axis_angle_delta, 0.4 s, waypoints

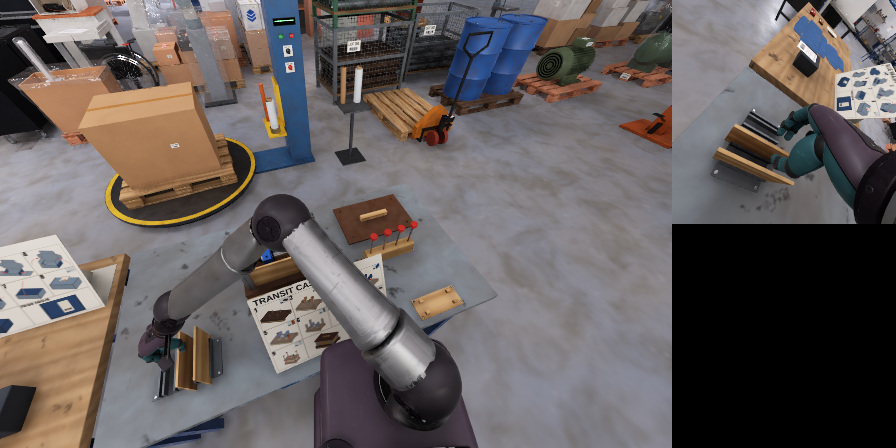R 181 600 967, 0 -4 -100, -26 96 -4, 31, tips 15 24 124, 23 70 125, 6 70 125, -10 40 66, -22 39 59. Base. Camera 18 153 1700, 63 -4 -77, -6 -100 0

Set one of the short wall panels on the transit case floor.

position: -0.7 0.6 -1.8; rotation: 0.74 0.02 0.67 2.8; gripper: 3.1; thumb: 0.0 -0.1 0.0; ring: 0.0 0.0 -0.1; little: 0.0 0.0 0.0
